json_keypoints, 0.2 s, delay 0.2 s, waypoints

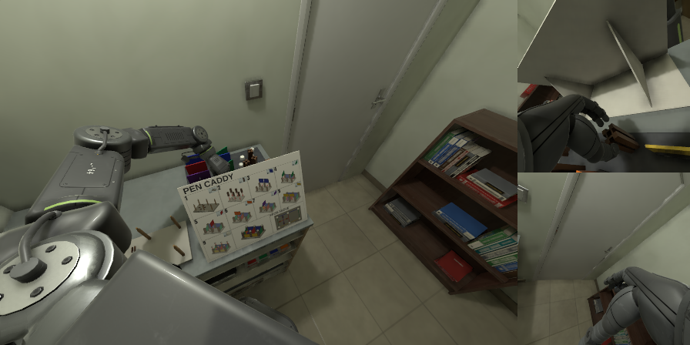R 525 -265 563, 0 0 -100, 100 0 0, 81, tips 13 -10 103, 18 89 104, 3 90 105, -11 90 102, -24 88 86. L 485 356 106, 0 0 -100, 17 99 0, 35, tips 13 -15 104, 20 -63 105, 5 -63 105, -8 -34 56, -17 -33 50. Base. Head 23 49. Camera 126 31 679, 61 26 -75, 39 -92 0
{"right": {"points": [525.7, -264.7, 683.1, 475.2, -264.7, 563.2, 575.8, -264.7, 563.0], "thumb": [12.5, -10.3, 103.3], "index": [17.8, 89.0, 104.3], "middle": [3.3, 89.6, 105.3], "ring": [-10.6, 89.9, 102.2], "little": [-23.6, 87.9, 85.7]}, "left": {"points": [484.9, 355.8, 226.4, 489.8, 383.2, 106.4, 480.5, 328.5, 106.4], "thumb": [12.5, -15.3, 104.3], "index": [19.6, -63.4, 105.4], "middle": [5.4, -63.2, 105.3], "ring": [-8.2, -34.0, 55.7], "little": [-17.3, -33.0, 50.1]}, "base": [0.0, 0.0, 0.000], "head": [0.400, 0.850]}

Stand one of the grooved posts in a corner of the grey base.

{"right": {"points": [526.1, -264.8, 682.8, 475.6, -264.8, 562.9, 576.2, -264.8, 562.8]}, "left": {"points": [485.1, 355.6, 211.0, 489.3, 383.1, 91.0, 480.7, 328.3, 91.0], "thumb": [12.6, -14.9, 104.5], "index": [20.1, -63.7, 105.5], "middle": [5.3, -63.4, 105.3], "ring": [-8.3, -34.0, 55.9], "little": [-17.2, -32.9, 50.1]}, "base": [0.0, 0.2, 0.000]}
